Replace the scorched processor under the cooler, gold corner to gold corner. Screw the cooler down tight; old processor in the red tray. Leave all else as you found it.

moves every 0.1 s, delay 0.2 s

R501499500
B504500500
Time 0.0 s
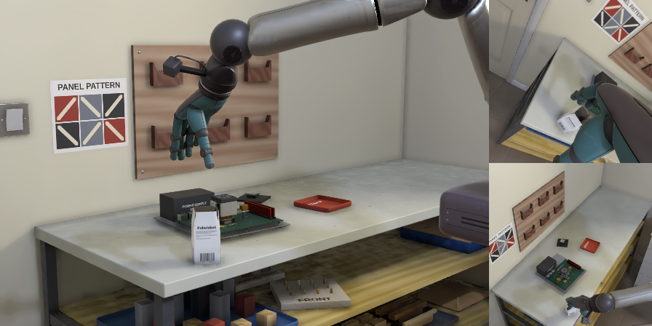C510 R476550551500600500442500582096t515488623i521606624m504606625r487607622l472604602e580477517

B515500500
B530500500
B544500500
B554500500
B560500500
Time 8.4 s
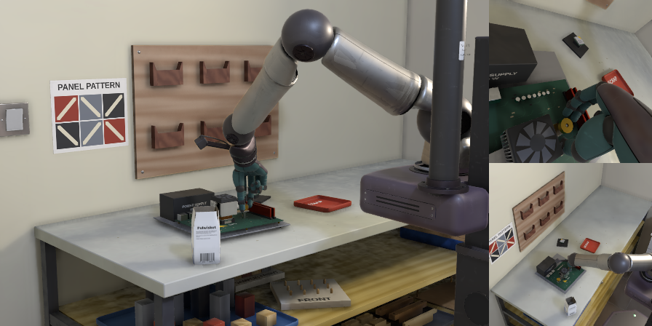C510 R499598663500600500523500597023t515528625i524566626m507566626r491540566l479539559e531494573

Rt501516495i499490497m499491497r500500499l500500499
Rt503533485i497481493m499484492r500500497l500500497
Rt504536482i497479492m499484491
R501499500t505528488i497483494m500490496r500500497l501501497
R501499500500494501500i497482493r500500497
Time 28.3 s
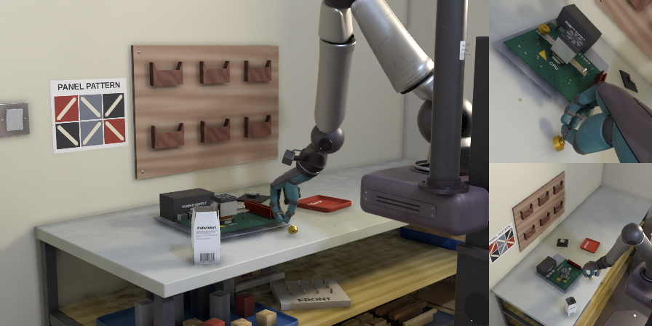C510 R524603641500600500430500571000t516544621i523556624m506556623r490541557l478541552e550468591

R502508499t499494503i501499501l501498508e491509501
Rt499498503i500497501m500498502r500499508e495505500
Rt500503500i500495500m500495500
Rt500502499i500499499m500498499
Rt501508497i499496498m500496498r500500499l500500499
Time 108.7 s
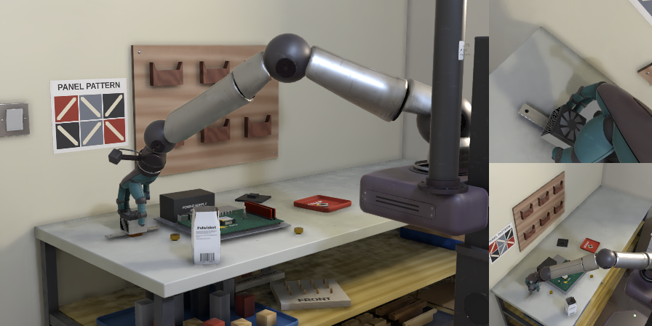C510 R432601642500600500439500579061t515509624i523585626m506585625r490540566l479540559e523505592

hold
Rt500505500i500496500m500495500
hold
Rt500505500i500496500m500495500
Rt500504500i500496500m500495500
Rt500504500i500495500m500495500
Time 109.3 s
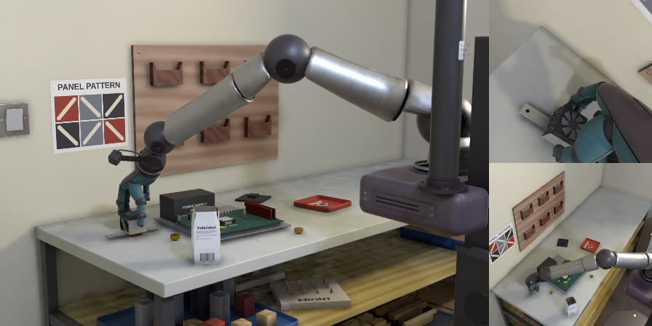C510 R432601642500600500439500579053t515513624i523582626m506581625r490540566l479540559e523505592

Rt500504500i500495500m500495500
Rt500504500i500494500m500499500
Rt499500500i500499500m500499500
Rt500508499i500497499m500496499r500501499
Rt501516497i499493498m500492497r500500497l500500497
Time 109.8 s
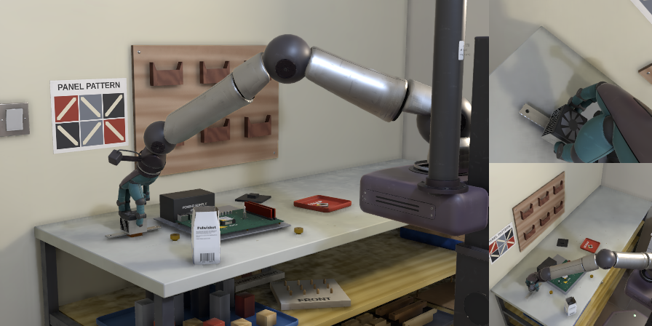C510 R432601642500600500439500579045t515516625i524576626m506577626r490540566l479540559e523505592

Rt502521496i499490498m500490497
Rt502519496r500500497
R502495500t502520496i499489499m499489498r500500497l501500498
R502490500r500500497l501501498
R506479501t501520496i499489498r500500497l500501498
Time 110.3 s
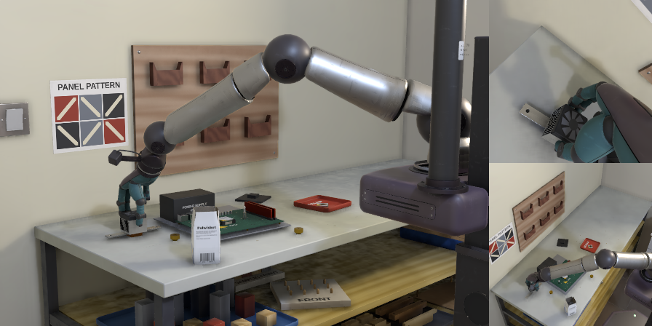C510 R432601642500600500439500579042t515518624i523575625m507576625r490540563l479540556e523505592

R512466502
R522456504r500501497l500500498
R533449506
R543451508
R552458510m500490497r499501498l500501498
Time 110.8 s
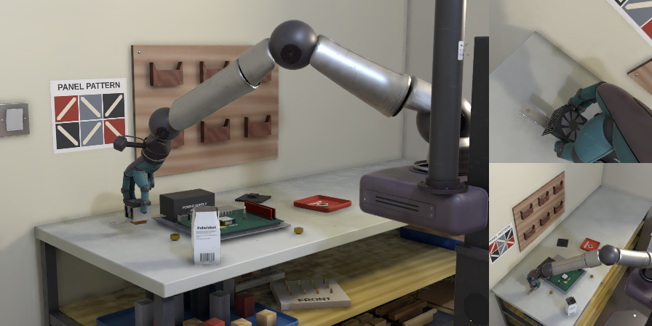C510 R436592643500600500438500579042t515518624i523575625m506575626r491540558l479541553e526498591

R559472511500501499500
R564486512
R567498512r500502499
R569504513
R569507512500501500500
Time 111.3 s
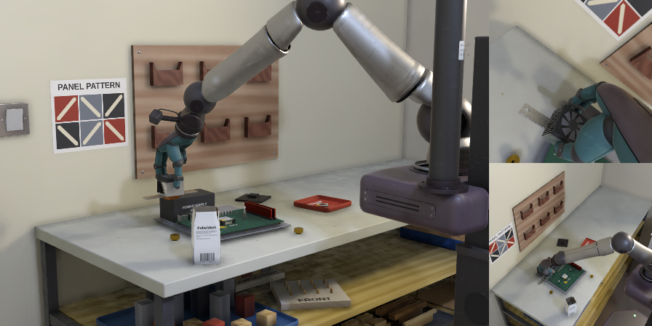C510 R457579647500600500439500579042t515518624i523575625m506575626r490541556l478541551e539479590

R567508512
R557512510
R542518507
R526520505
R513517502
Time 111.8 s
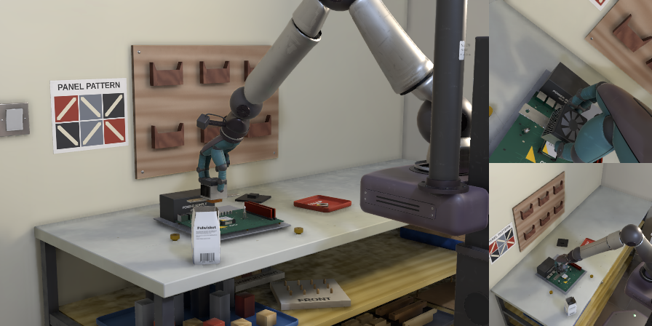C510 R482583652500600500440500580042t515518624i523575625m506575626r490543556l478541551e549469590

R506511501
hold
hold
hold
hold
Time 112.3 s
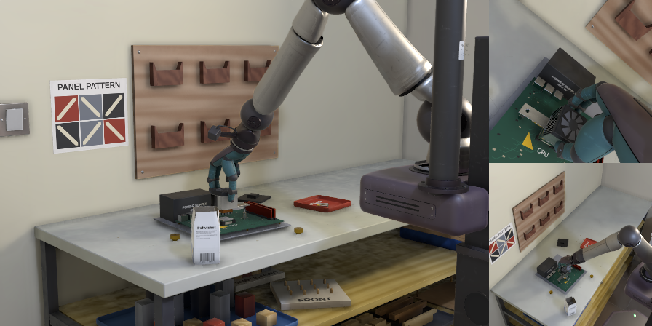C510 R487589653500600500440500580042t515518624i523575625m506575626r490543556l478541551e547471590

R501500499
R501502499501499499500
R501504500
R501505500
R501506500
R501507500
R501506500
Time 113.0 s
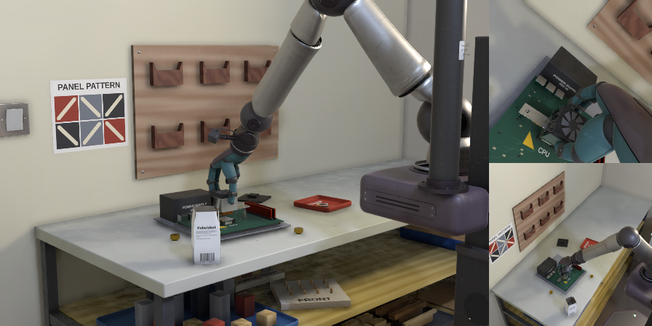C510 R487590653501600501439500579042t515518624i523575625m506575626r490543556l478541551e545472590

R501505500
hold
hold
hold
R502500500t500516497i500493499m500492498
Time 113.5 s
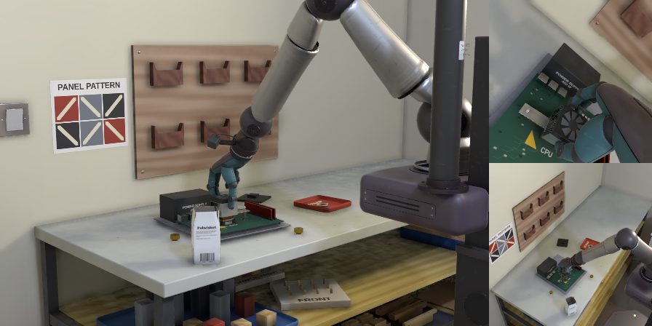C510 R487594653501600501439500579042t515518624i523575625m506575626r490543556l478541551e543474590

Rt500505499i500498499m500497499
Rt500499500i500501500m500501500
Rt500497500i500503500m500503500
R501500499t500495500i500505500m500505500
Rt500494500i500507500m500507500r500498504l500500503
Rt500496500i500505500m500505500l500499503
Ri500502500r500498507l501498506
R502498500l500499503
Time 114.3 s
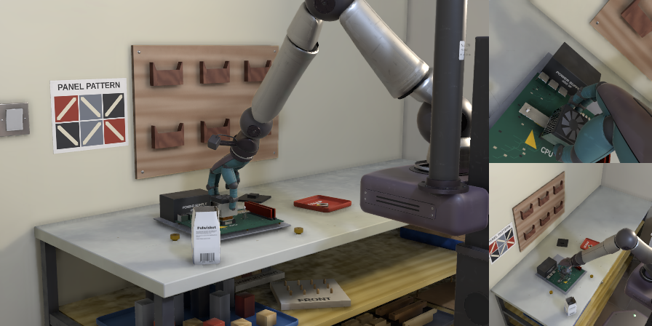C510 R487594653501600501439500579053t515512624i523580625m506580626r490542556l478541551e543474590

R502492500r500500504l500500503
R501485500t500501500r500500502l500500502
R500473499500498501500r500500502
R496466496500496500500r500500502
R489469490500489500500l500500501
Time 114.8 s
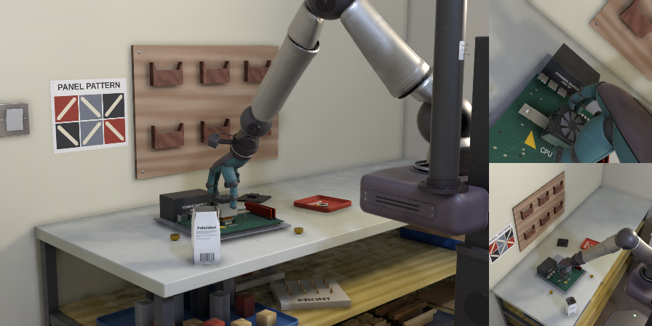C510 R487592653501600501439500579057t515511624i523583625m506583626r490541564l478540557e544473590

R482478484501483499500
R476490480501478499500
R473499478501476499500l501499501
R473507478501475499500
R473511477501475500500
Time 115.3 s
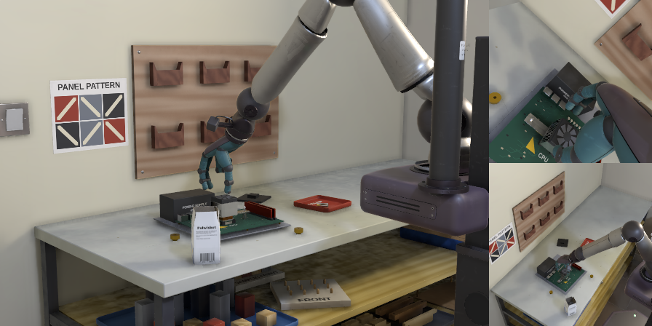C510 R482583649502600502428500569057t515511624i523583625m506583626r490541566l478540559e552467594

R473515477501475500500
R472516477501474500500
R473518477502474500500
R473519477502475500500
R475524478501476500500
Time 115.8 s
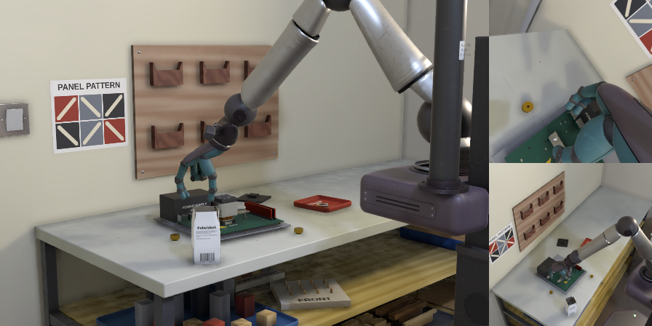C510 R470587640502600504408500540057t515511624i523583625m506583626r490541566l479539560e550469606

R477527480501478500500
R483528486500484501500
R490523491500490501500
R496515495
R500507498
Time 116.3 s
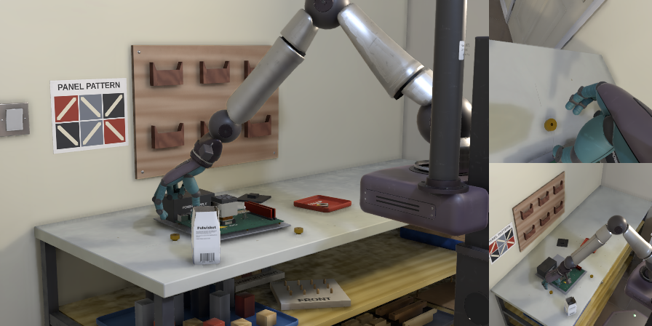C510 R461596632502600507401501511057t515511624i523583625m506583626r490541566l479539560e545478620

hold
hold
hold
R502502500t500511500i500489500m500489500
R502506500t500505500i500497500m500497499
R502511500i500497500m500496500
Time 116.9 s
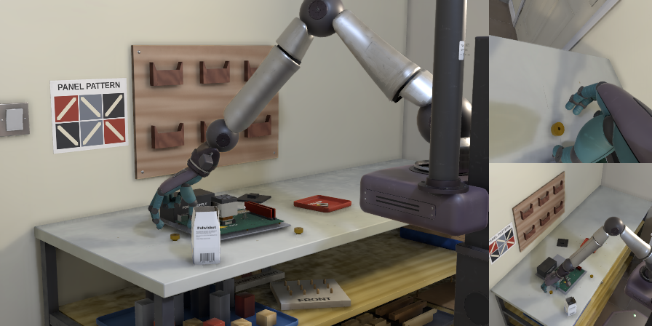C510 R459601631500600507400500505057t515511624i523583625m506583626r490541566l479539560e543482622

R501515500t500503500i500495500m500495500
R501515500i500495500m500495500
R501512500t500504500i500495500m500495500
Rt500503500
Rt500511498i500495499m500494498r500500498l500501498
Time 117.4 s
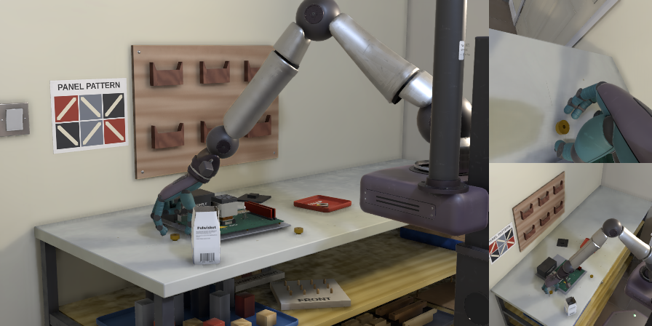C510 R459605631501600507400500505041t515518624i524574625m506574626r490541566l479539560e541484622

Rt500503499i500498499m500498499r500499500l500501500
Rt500499500i500501500m500501500r500500501
Rr500500501l500500501
hold
Rt500504500i500496500m500496500
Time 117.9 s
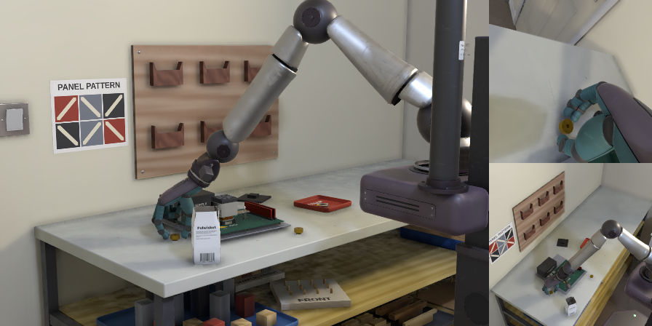C510 R459607631500600507400500505030t515525624i523570625m506569624r490540566l479540559e540485622

hold
Rt500505500i500496500m500496500
Rt500504500i500496500m500496500
Ri500496500m500496500
Rt500503500i500496500m500496500
Rt500503500i500496500m500496500
